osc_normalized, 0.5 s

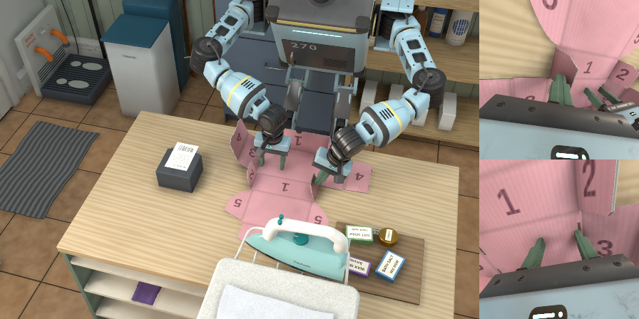R 550 -62 15, 1 0 -100, 0 -100 0, 58. L 616 105 52, -1 -37 -93, 0 -93 37, 0. Base. Camera 1757 226 1363, -65 -22 -73, -28 96 -4

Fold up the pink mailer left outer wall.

[0.000, 0.000, 0.000, 0.000, 0.000, 0.000, -0.05, -0.004, -0.169, -0.103, 0.273, 0.000, 0.001, 0.99, 0.000, 0.000, 0.000]
